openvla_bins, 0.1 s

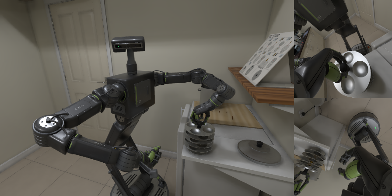R 54 252 704, 60 -34 72, -2 90 44, 17, tips 15 31 124, 23 63 125, 6 63 125, -10 40 66, -21 39 60. L 299 137 834, 6 93 37, 95 6 -31, 24, tips 12 -27 124, 25 -66 125, 6 -68 125, -10 -43 56, -22 -42 51. Base. Camera 1450, -4 -94 -34

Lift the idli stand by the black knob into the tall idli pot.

128 128 128 128 128 128 44 128 128 128 128 128 128 128 128 128 128 128 128 128 128 128 128 126 127 128 128 128 19 129 128 129 128 128 128 128 129 128 128 128 128 128 128 128 128 128 128
